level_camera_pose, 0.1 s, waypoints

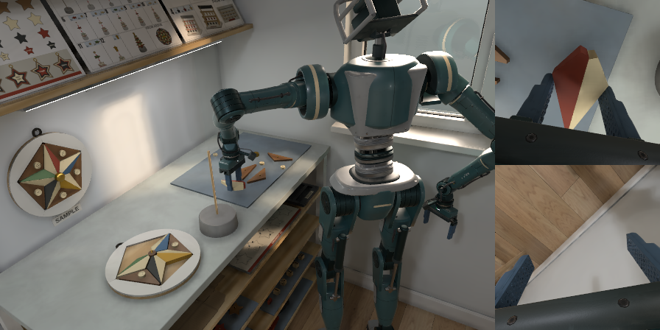R 724 1067 1279, -2 100 0, -43 -1 90, 110. L -112 778 1271, 0 100 0, -53 0 -85, 53. Base. Camera 1700, -4 48 88, 100 8 0
R681767570498600500457499590110 L472695568500600500447500415053 B500500500

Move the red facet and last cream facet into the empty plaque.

R681767570498600500456499590110 L449688563500600500448499415047
